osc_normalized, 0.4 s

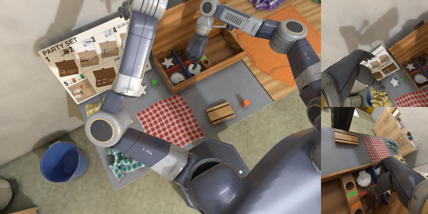R 537 -75 121, 1 0 -100, -66 75 0, 44, tips 15 6 125, 15 87 126, 6 43 74, -10 40 66, -21 39 59. L 590 152 418, 0 0 -100, -100 0 0, 96, tips 15 12 123, 21 -106 124, 4 -106 125, -13 -107 122, -28 -104 102. Base. Camera 162 301 946, 29 -14 -95, -47 -88 -1

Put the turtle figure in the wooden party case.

[-0.001, 0.002, 0.032, 0.000, 0.000, 0.000, 0.09, 0.000, 0.000, 0.000, 0.000, 0.000, 0.000, 0.000, 0.000, 0.000, 0.000, 0.000, 0.000, 0.000, 0.000, 0.000, 0.000, 0.000, 0.000, 0.000, 0.000, 0.000, -1.00, 0.000, 0.000, 0.000, 0.000, 0.000, 0.000, 0.000, 0.000, 0.000, 0.000, 0.000, 0.000, 0.000, 0.000, 0.000, 0.000, 0.000, 0.000]
